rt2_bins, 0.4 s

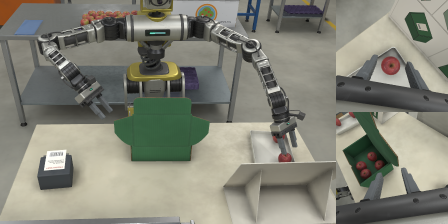R 517 -245 226, 38 61 -70, 85 -53 0, 42. L 644 496 97, 42 27 -86, 54 -84 0, 64. Base. Camera 1730 -169 1062, -81 12 -57, 12 99 3

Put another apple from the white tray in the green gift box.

0 128 128 128 128 128 128 157 130 127 89 128 128 128 106 128 128 128
